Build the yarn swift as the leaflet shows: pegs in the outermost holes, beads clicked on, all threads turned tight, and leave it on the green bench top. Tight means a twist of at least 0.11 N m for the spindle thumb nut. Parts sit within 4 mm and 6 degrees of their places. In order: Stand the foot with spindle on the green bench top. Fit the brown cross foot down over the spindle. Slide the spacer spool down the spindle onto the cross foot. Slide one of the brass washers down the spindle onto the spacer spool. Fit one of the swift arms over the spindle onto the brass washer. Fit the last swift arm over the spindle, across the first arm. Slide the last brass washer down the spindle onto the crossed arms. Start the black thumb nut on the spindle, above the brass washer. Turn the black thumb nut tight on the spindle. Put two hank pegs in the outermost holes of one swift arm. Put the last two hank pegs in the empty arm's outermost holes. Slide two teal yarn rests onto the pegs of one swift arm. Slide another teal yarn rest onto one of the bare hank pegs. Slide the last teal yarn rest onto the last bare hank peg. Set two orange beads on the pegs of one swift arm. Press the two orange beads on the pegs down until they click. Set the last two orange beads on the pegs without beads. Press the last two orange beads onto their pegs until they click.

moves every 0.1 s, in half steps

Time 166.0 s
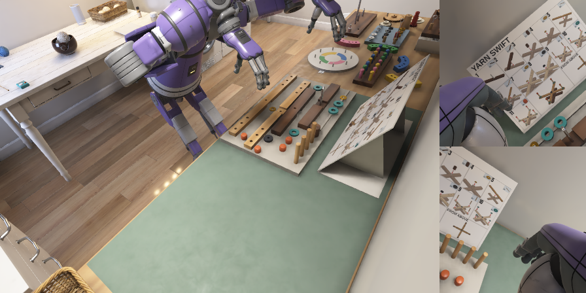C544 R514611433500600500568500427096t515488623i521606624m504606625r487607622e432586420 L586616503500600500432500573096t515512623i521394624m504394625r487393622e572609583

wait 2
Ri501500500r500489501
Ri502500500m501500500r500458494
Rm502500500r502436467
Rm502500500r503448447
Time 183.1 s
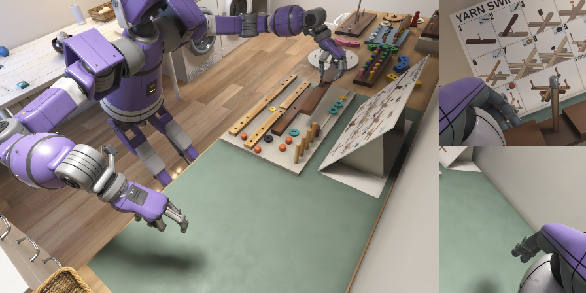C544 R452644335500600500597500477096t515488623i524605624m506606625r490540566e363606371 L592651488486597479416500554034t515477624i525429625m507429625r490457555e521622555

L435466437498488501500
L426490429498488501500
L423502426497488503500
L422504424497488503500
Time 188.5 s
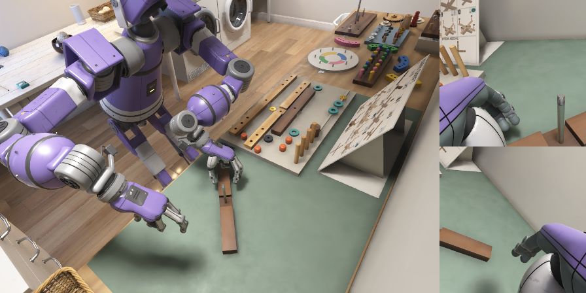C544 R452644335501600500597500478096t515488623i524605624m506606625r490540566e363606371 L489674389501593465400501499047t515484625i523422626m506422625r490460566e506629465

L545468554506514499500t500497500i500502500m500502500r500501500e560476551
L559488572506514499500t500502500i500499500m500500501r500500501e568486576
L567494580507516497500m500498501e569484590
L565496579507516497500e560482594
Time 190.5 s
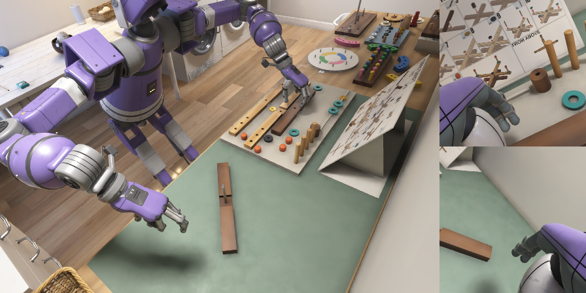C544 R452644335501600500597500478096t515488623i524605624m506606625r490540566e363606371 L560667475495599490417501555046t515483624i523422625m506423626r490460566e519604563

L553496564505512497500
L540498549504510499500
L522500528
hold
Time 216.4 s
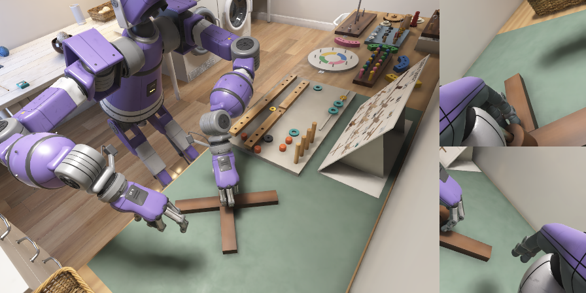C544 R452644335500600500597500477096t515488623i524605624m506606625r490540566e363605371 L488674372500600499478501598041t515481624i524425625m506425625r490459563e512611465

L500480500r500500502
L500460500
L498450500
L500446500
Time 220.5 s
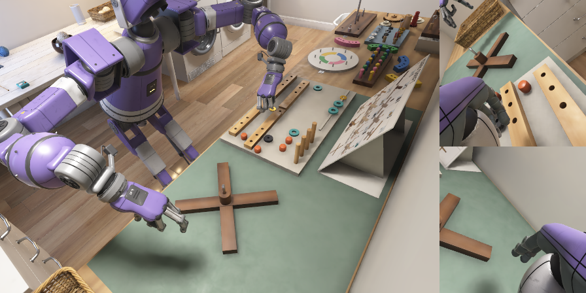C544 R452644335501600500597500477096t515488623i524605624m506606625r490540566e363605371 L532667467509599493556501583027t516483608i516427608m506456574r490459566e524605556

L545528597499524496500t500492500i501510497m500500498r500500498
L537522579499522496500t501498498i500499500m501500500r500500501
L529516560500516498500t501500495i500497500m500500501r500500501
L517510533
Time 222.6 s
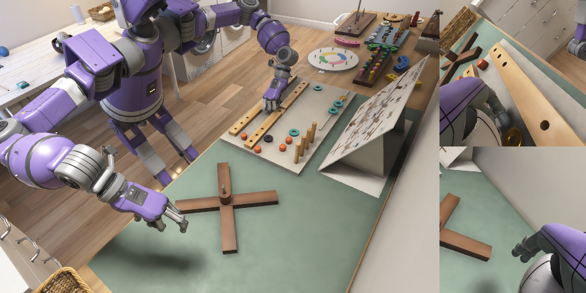C544 R452644335500600500597500477096t515488623i524605624m506606625r490540566e363606371 L540684483510599491568500574019t516477606i517430607m506456575r490459566e520608561

Li501504501
Li501504501
Lt500498500i500504501
Lt500498500i500504501
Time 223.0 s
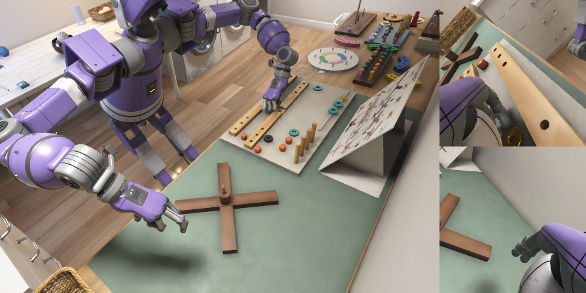C544 R452644335500600500597500477096t515488623i524605624m506606625r490540566e363606371 L540684483510599490567500574013t517473606i518434607m506456575r490459566e520608561

Lt500498500i500504501
Lt500501500i500500501
Lt500499499i500502499m500500498r500500498
Lt500498499i500503499m500500497r500500497
Lt501496499i501504499m500500497
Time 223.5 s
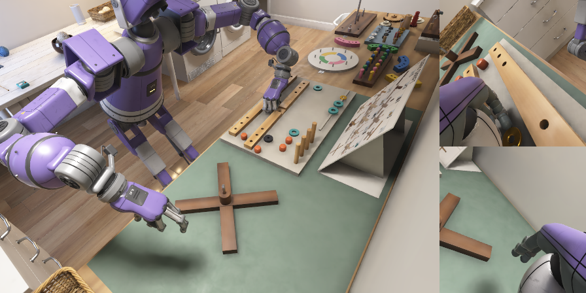C544 R452644335500600500597500477096t515488623i524605624m506606625r490540566e363606371 L540684483510599491567500574013t517473606i517434607m506456572r490459564e520608561

Lm500500497r500500497
Lt500497499m500500497r500500497
Lm500500497
Lm500500497r500500497
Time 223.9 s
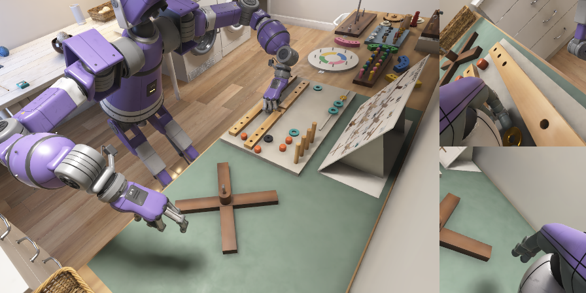C544 R452644335500600500597500477096t515488623i524605624m506606625r490540566e363606371 L540684483510599491567500574012t517473606i518434607m506456569r490459561e520608561

L500500500
L498480501m500500497r500499497
L495460497
L483452467500498498500
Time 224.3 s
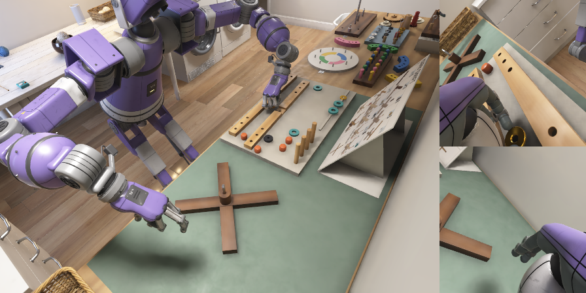C544 R452644335500600500597500478096t515488623i524605624m506606625r490540566e363606371 L539678482511599491567500574011t517472606i518435607m506456566r490458558e519607563

L468458435500498500500t500497499i500504499m500499498r500499499
L461468413500498500500
L457476405500498500500e532498444
L454480401i501505498e534496434
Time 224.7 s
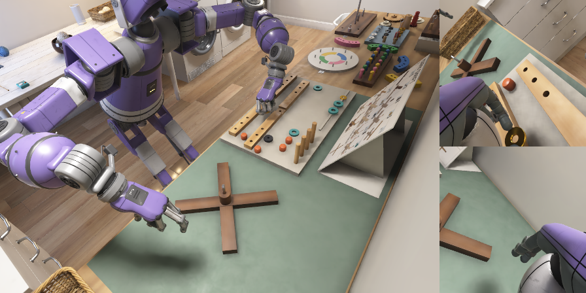C544 R452644335500600500597500477096t515488623i524605624m506606625r490540566e363605371 L530672463511599491566499575011t517472607i517435608m506455564r490458557e525606554

L456482401500498500500e534492426
L456482401
L455480403498498500500
L454480401498496500500
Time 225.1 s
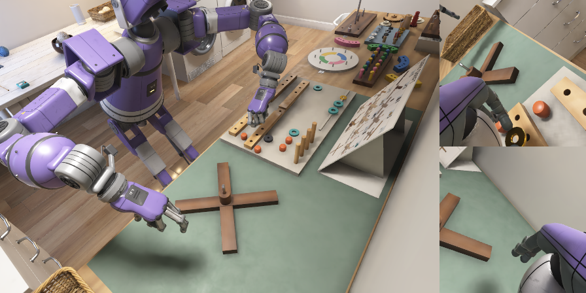C544 R452644335500600500597500477096t515488623i524605624m506606625r490540566e363606371 L522668444511599492565499576011t517472607i518436608m506455564r490458557e531605537

L454480401e516490405
L454480401e511484404
L455480403498498500500
L455482403500496500500
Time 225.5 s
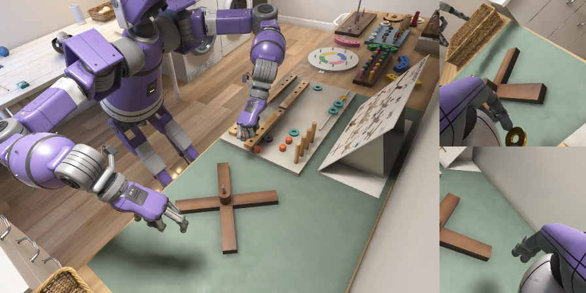C544 R452644335500600500597500477096t515488623i524605624m506606625r490540566e363606371 L511664420511599492564499577011t517472607i518436608m506455564r490458557e534603515

L456480401
L454480399498498500500e481486397
L455480403498498500500e474484401
L455480403e467490404
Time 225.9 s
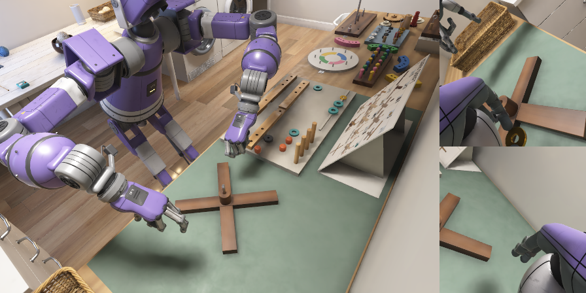C544 R452644335500600500597500477096t515488623i524605624m506606625r490540566e363606371 L502660401511599492562499578011t517472607i518436608m506455564r490458557e530601493

L455480403498498500500e461496406
L454482401e451496404
L457482403498498500500
L464484419498498500500
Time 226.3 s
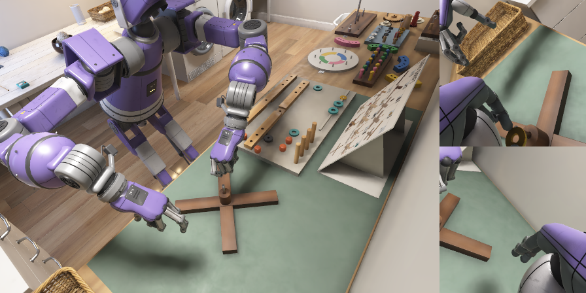C544 R452644335500600500597500477096t515488623i524605624m506606625r490540566e363605371 L491655378511599492561499579011t517472607i518436608m506455564r490458557e519600473

L473488442
L487494470
L496498491
hold
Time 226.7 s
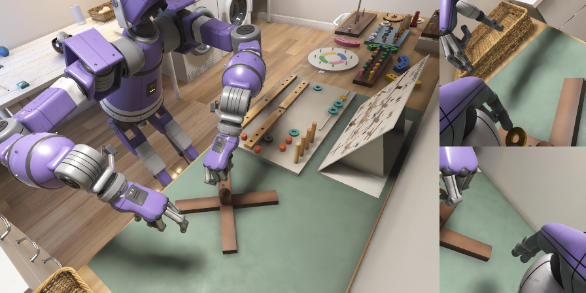C544 R452644335500600500597500478096t515488623i524605624m506606625r490540566e363605371 L488654372512599492561499579011t517472607i518436608m506455564r490458557e514600465

L502500500
L502502499500498500500
L505510497505498505500
L505518497508500510500
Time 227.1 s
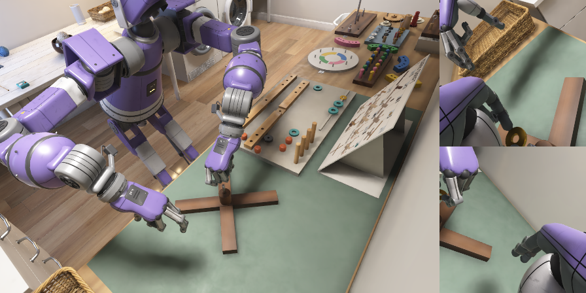C544 R452644335500600500597500477096t515488623i524605624m506606625r490540566e363605371 L489655372509599494560499580011t517472607i518436608m506455564r490458557e513601465

L505522495509500513500
L503522495510500511500
L503526497
L500530500
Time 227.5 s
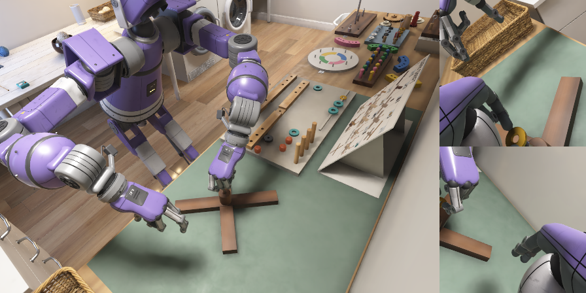C544 R452644335500600500597500477096t515488623i524605624m506606625r490540566e363605371 L489661371503600499561499580011t517472607i518436608m506455564r490458557e510606462

L500526502500500500500
L500522500
L500530500e497510497
L500538500
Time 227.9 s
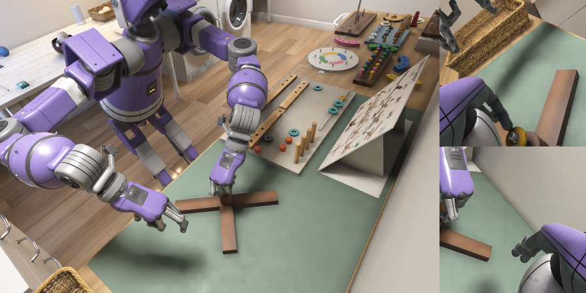C544 R452644335500600500597500477096t515488623i524605624m506606625r490540566e363605371 L489667371503600499561498580011t518472607i518436608m506455564r490458557e509609462

L500536500
L500532500
L500520500
hold
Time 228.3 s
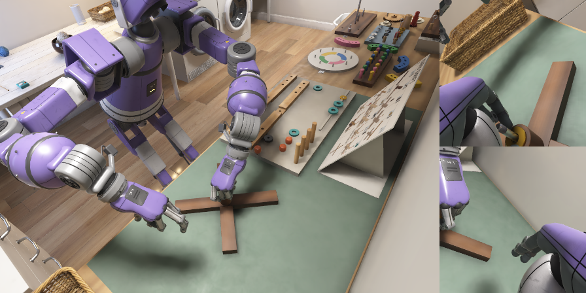C544 R452644335500600500597500477096t515488623i524605624m506606625r490540566e363605371 L489672371503600499561499580011t518472607i518436608m506455564r490458557e508613461

hold
Li501504499
Lt500499500i500501500
Lt500501500i500499500
Lt500502500
Lt500503500i500497500
Lt500503500i500497500
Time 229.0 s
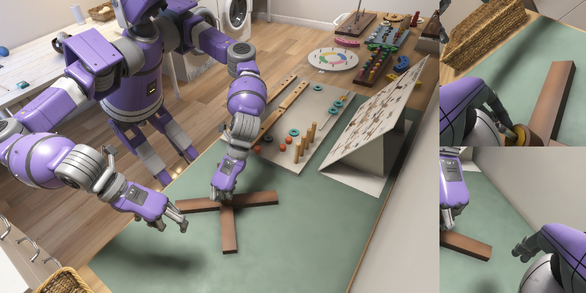C544 R452644335500600500597500477096t515488623i524605624m506606625r490540566e363605371 L489673371503600499561499580014t518474607i518434608m506455564r490458557e508613461

Lt499505500i499494500m500501503r500501502
Li499495500m500501506r500501505
Li499496500m500501507r500501505
Lm500500506r500501506
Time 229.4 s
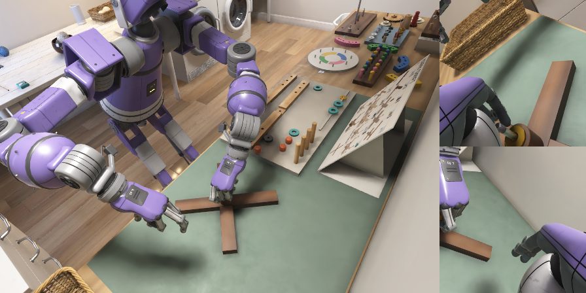C544 R452644335500600500597500477096t515488623i524605624m506606625r490540566e363605371 L489673371503600499561499580020t517478607i517429608m506457568r490459560e508613461

L500496500m500500504
L500478500m500500503r500501503
L500460500
L500448500r500500501
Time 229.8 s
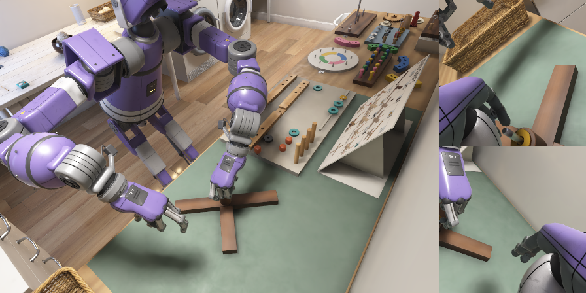C544 R452644335500600500597500477096t515488623i524605624m506606625r490540566e363605371 L489668371503600499561499580021t517479607i517428608m506457574r490460565e509610462

L501446502
L511454515500494502500e524466520
L522466536501486502500
L539478563501478502500
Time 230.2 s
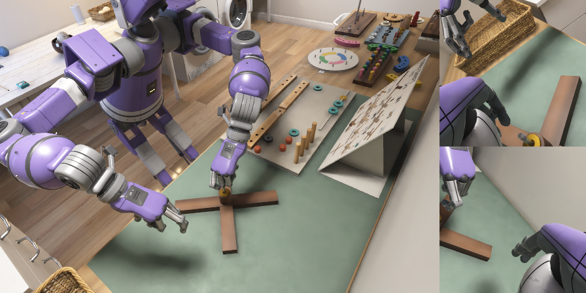C544 R452644335500600500597500478096t515488623i524605624m506606625r490540566e363606371 L492658375503600500557499582021t517479607i517428608m506457574r490460566e514604466

L550486584501472502500
L554492593501468504500e562466603
L553492595501466504500
L552490593501468504500
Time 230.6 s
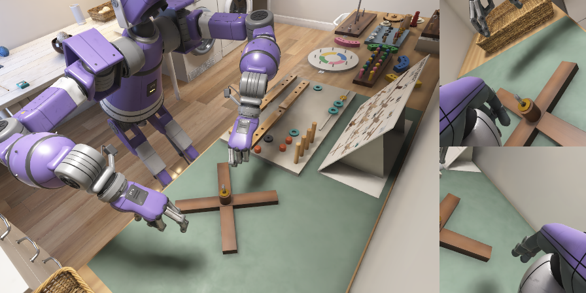C544 R452644335501600500597499478096t515488623i524605624m506606625r490540566e363605371 L503656394501600500536500593021t517479607i517428608m506457574r490460566e527597487

L555492595501468502500
L554492593503468503500e522478598
L553492589503468505500e514480596
L546492575501472502500e508488580
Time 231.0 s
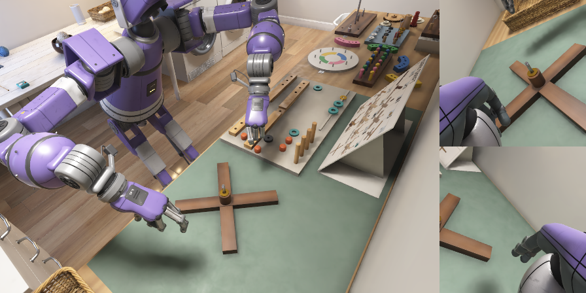C544 R452644335501600500597499478096t515488623i524605624m506606625r490540566e363605371 L514654414498600500512500599021t517479607i517428608m506457574r490460566e533592510

L532494555502480500500e503494558
L517498531502490500500e500494533
Le500496510
hold
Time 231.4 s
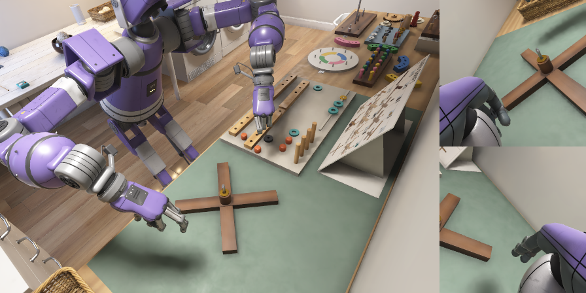C544 R452644335500600500597500477096t515488623i524605624m506606625r490540566e363606371 L519653422498600500503500600021t517479607i517428608m506457574r490460566e533592518

hold
hold
Lt501502504i500496506m500500505
Lt501510513i501486515m499495523
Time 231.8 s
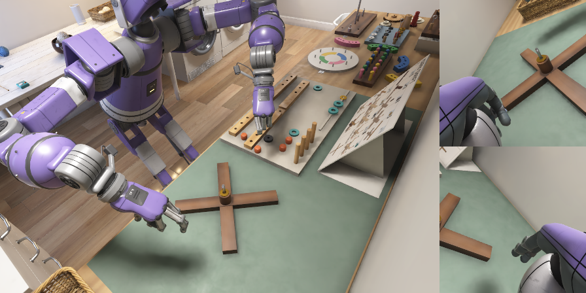C544 R452644335500600500597500477096t515488623i524605624m506606625r490540566e363605371 L519653422498600501503499600024t517480609i516425611m506457577r490460566e533592518

Lt501522517i503475516m499473543
Lt500529512i504473510m500448545
Lt500524504i505484503m501444528
Lt498513499i505495500m501463508
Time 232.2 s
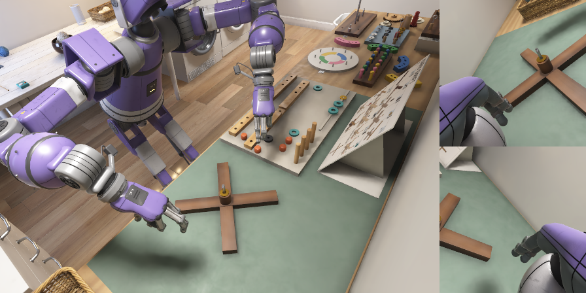C544 R452644335500600500597500477096t515488623i524605624m506606625r490540566e363605371 L519653422498600501503499600094t518509624i521396625m506405626r490460566e533592518

Lt498505499i503498499m501482500
Li502497499
Lt499501500
hold
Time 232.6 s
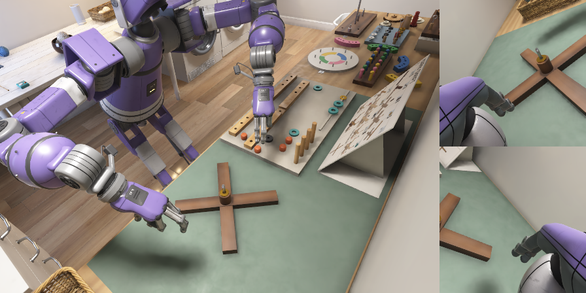C544 R452644335500600500597500477096t515488623i524605624m506606625r490540566e363605371 L519653422498600501503499600096t515512623i524396625m506394626r490460566e533592518

R503502505t500503501i500494501m500497500 L501500504500498500500t500493501i500502500m500502499
R515504522500502500500t500508501i500489501m500492500 L511504521500492502500t500488502i500508501m500508500
R530508546500504500500t500512501i500486501m500488500 L527508543500486502500t500487501i500511500m500512500
R543512570500506500500t500511501i500488500m500488500 L538512565500478502500t500489501m500513501
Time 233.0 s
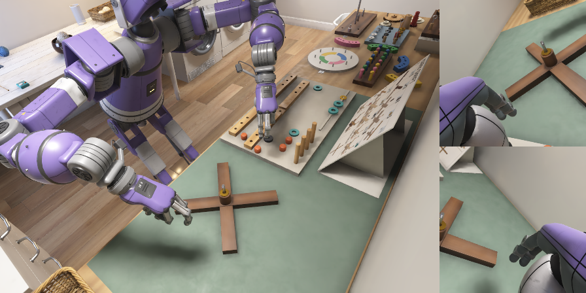C544 R457646342500600500597500475082t515497624i524593626m506597625r490540566e363606371 L523654428497600500495500600081t515501624i523407627m506404625r490460566e533592523

R554514585502508500500t500512500i500489500m500488500 L547514579500472502500m500512500
R559516590502510499500t500512500i500489500m500488500 L549516586500470502500t500497499i500505499m500512500e484508587
R559516590502510499500t500511500i500489500m500488500 L551516586500470502500t500499498i500510500m500512500e478510585
R559518590502510499500t500511500i500496500m500488500 L551514586500470502500t500494499i500512500m500511500e473512588
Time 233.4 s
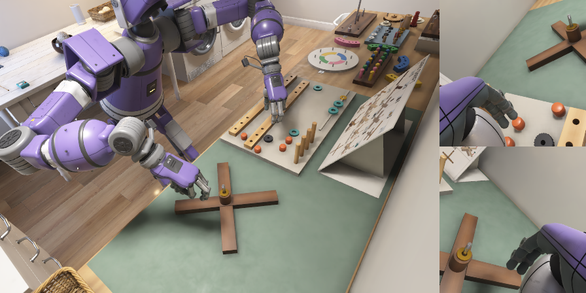C544 R469649361501600501595500469055t515511625i524579626m506582625r490540566e370611369 L533657446495600498473500596064t515495625i523415626m506418626r490460566e530595542

R560516592502510499500t500504500i500495500m500495500e561534486 L551516588500470502500t500491500i500511500m500505500e468514583
R558516592502508499500t500503500m500496500 L549514586500470502500t499490500i500505500m500504500e465512576
R557514588502508499500t500503500m500498500 L549514586500470502500t499500500i500501500
R558518592504510499500t500499500i500499500m500499500 L551516588499468504500t500497500i500502500m500505499r500500499
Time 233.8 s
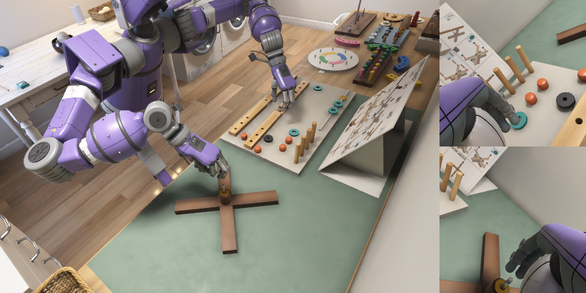C544 R482653381502600503593499462046t515516625i524576626m506576625r490540566e385619366 L544661465494600496451501587050t515488625i524422626m506424626r490460566e522598559

R558516592502510499500t500508499i500496499m500496499r500500499 L551516586500468502500t500499500m500501500r500500501
R559516590502510499500t500502500i500500499m500499500 L551516586500470502500t500496500r500500501
R559518590502510500500t500507499i500497499m500497499e604532521 L549516586500470502500t500500499r500500501
R559518590502508500500t500499500i500502500m500501500e604528529 L549514586500470502500t500495499i500503499m500501499r500500499
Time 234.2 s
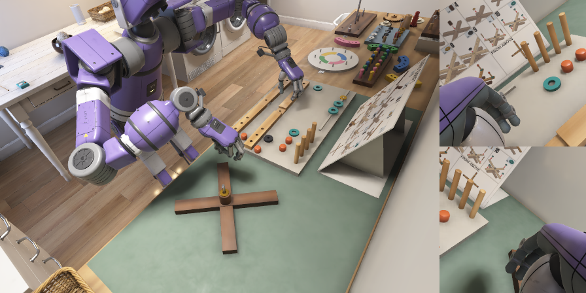C544 R495656401503600505589500455039t515520624i524574625m506574625r490540566e407628369 L555664484493600493433500574046t515486624i523424626m506425626r490460567e513601571

R557516590502508499500r500500501e600528536 L548514581500472502500t500498500i501500500m500499500r500500499
R558518592502510499500i500502501e602530545 L539514571500476502500t500497500i500501500m500501500
R559516590500510498500e599524552 L529510550500482502500i500498500m500499500
R559516590502508499500e594520561 L516506526500490500500
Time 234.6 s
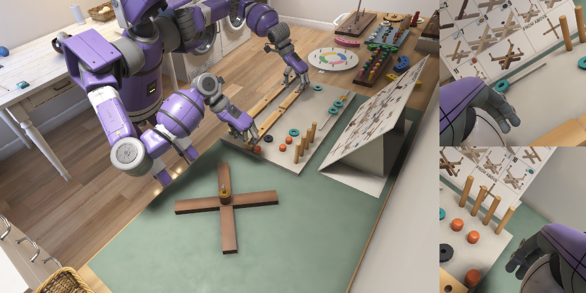C544 R507660421504600506586500449042t515519624i524576626m506575625r490540566e429634378 L563667497493599492422500562043t515482624i524425625m506425625r490460566e506603577

R558516592502508499500e589516566 L506502510i500499500m500499500
R557518590502510499500e582512571
R558518592502510499500
R557516590500508498500
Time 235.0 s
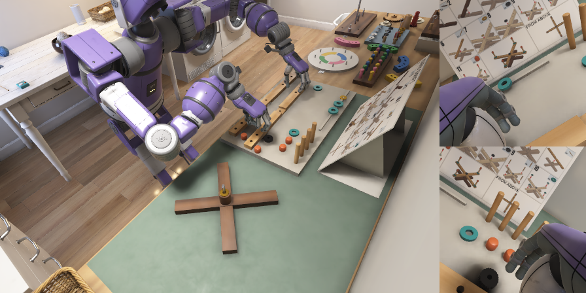C544 R518663438505600507583500444042t515518624i524576626m506575625r490540566e447637394 L563667498493599492421500562043t515482624i524424625m506424625r490460566e506603578

R557516590500508498500
R548514575502508499500e552490568
R534510555502506499500e540474540
R518504527e521478517
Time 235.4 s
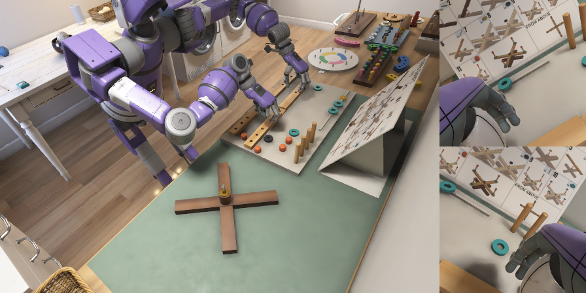C544 R529666455506600508579500439042t515518624i524576626m506575625r490540566e459635408 L563667498493599492421500562043t515482624i524424625m506424625r490460566e506603578

hold
hold
hold
R500514500e499496494 L498514501500498500500
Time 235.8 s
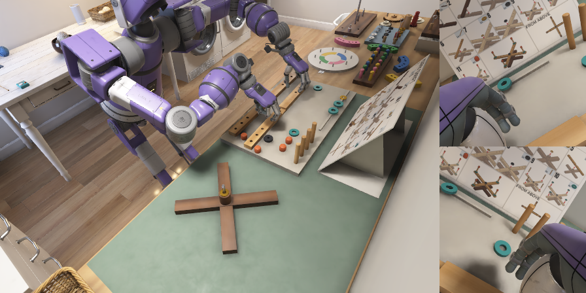C544 R529667455506599508579500439042t515518624i524576626m506575625r490540566e459634409 L563667498494599492421500562043t515482624i524424625m506424625r490460566e506602578

R501532502e500492490 L495530503500496500500
R501542502500498498500e500490490 L495540503
R500542502e498492489 L498540501500498500500
R500538500e497500495 L498536501
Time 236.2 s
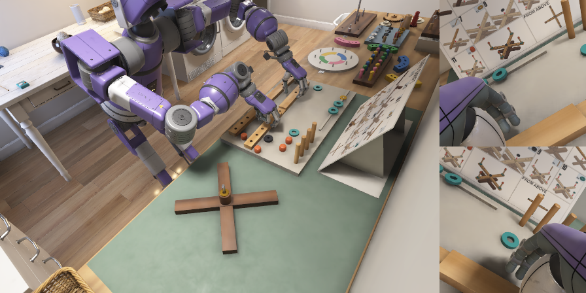C544 R529675456507599508580499440042t515518624i524576626m506575625r490540566e460632407 L562675498493599492420500560043t515482624i524424625m506424625r490460566e507603577

R500532500 L500532502
R500518500 L500518500
hold
hold
Rt500503500i500497500m500498500 L500500500t500498500i500502500m500503500
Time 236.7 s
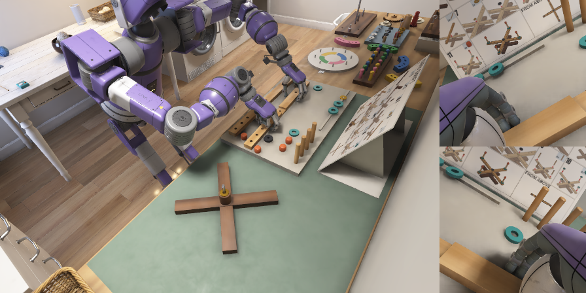C544 R530679456507599508580500440042t515518624i524576626m506575625r490540566e459633407 L562678498494599492420500560043t515482624i524424625m506424625r490460566e508603576

Rt500508500i500491500m500493500 Lt500492500i500508500m500508500
Rt500504500i500498500m500499500r500500499 Lt500498500i500503500m500502500
Rt501516497i499492498m500493498r500500498 Lt501489498i499505499m500505498r500500499
Rt500499500i500499499m500497500r500500499 Lt502477493i499510497m500510496r500500497
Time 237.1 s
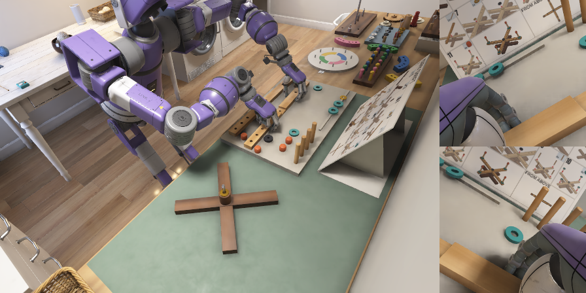C544 R529678456507599508580500440032t515524624i523571625m506572625r490540566e459633407 L562678498494599492420500560033t515477624i524429625m506429625r490460565e508603576

Ri500499500m500499501 Lt504463486i498518495m499518493
Rt501513497i499493499m500495499 Lt504464485i498519494m499519493r500500497
Rt503530490i499486497m500489496r500500497 Li498519494r500500497
Rt504540483i498481494m500483493 Lt504464485
